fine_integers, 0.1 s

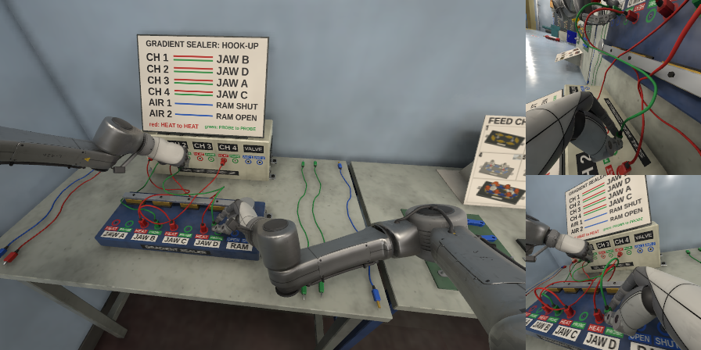R 494 125 90, 8 76 -64, 99 -10 0, 0, tips 17 40 134, 17 61 135, 7 48 68, -11 46 60. L 737 286 107, 65 6 -76, 10 98 16, 0, tips 17 -39 133, 18 -60 135, 7 -48 68, -11 -47 60. Base. Head 0 41. Camera 141 2 583, 75 0 -66, 0 -100 0
49410,12497,8957,-18045,-16263,-8409,0,1685,3989,13351,1733,6098,13495,664,4848,6771,-1069,4624,5991,73729,28604,10690,2004,24244,1531,0,1666,-3871,13343,1755,-5985,13472,696,-4836,6769,-1068,-4705,6021,0,0,0,-11,7210

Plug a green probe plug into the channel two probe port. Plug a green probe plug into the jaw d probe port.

49947,12377,8850,-18052,-16261,-8391,0,2180,7765,11362,2572,2406,11302,658,4842,6752,-1065,4537,6050,74190,28494,10346,2015,24162,1563,0,2260,-7538,11450,2549,-2387,11273,692,-4834,6777,-1066,-4703,6028,-2,0,0,-15,7213
